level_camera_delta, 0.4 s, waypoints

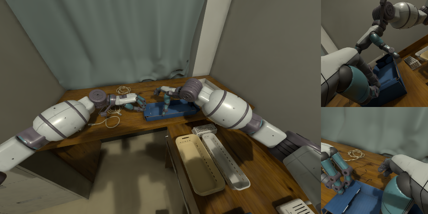R -7 424 542, -43 90 7, -29 -21 93, 119, tips 22 -28 144, 30 147 143, 6 144 145. L -117 452 520, 55 81 19, -77 58 -24, 0, tips 21 -54 152, 30 -67 155, 6 -70 155. Base. Head -9 40. Camera 612, 0 64 77, 100 0 0

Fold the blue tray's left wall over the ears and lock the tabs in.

R496502501501500503500t500500500i500497502m500500500 L502509501499500499500t501500500i500505498m500502498 B500500500 E501499
